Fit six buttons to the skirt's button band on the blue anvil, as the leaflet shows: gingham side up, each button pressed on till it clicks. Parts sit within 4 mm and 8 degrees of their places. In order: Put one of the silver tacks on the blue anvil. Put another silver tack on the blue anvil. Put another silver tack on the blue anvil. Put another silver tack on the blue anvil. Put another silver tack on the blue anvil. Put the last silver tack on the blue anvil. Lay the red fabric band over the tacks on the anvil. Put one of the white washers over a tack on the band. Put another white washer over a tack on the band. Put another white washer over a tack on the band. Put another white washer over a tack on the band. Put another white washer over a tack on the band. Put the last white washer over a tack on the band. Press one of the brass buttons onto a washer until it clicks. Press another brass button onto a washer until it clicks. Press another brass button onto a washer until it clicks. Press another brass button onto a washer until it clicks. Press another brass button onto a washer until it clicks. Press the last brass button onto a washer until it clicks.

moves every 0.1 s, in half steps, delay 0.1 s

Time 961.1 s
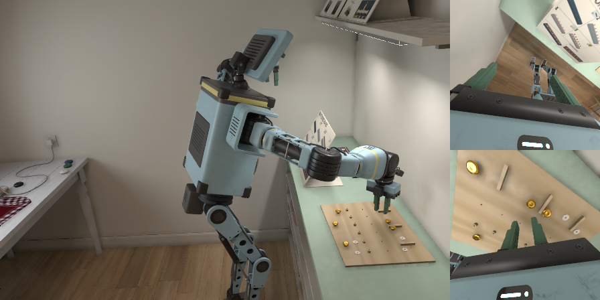C522 R638698551500600500565500424027e571625516 L555606750500600500532500405110e495586780

R519500435500498500500
R525506424
R526512420
R524516426
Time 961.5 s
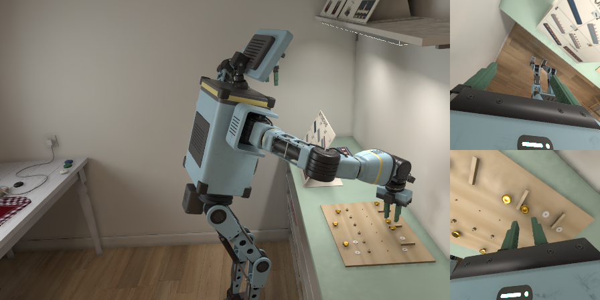C522 R643700533500600501566501424027e571625516 L555606750500600500532500405110e495586780

R520518437498500499500
R515518454
R510514470
R505508485
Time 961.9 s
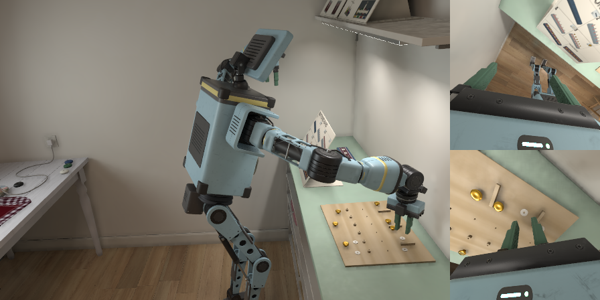C522 R646704524500600500566500425027e572627517 L555606750500600500532500405110e495586780

R501502496
hold
hold
R503510509
R506520519501500498500
